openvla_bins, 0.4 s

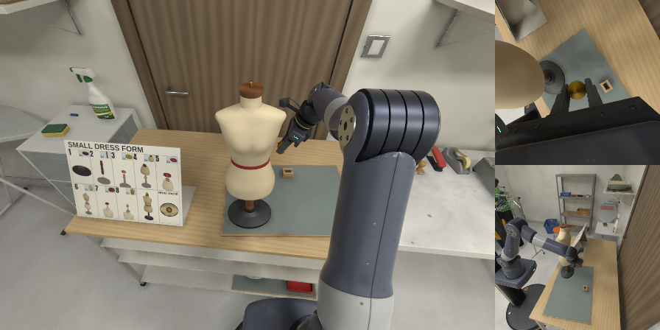R 119 -64 768, -40 53 74, 31 -68 66, 31. Base. Head 5 46. Camera 1555, 0 -69 -72

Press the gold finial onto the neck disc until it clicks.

127 80 68 128 128 128 1 128 128 128 128 128
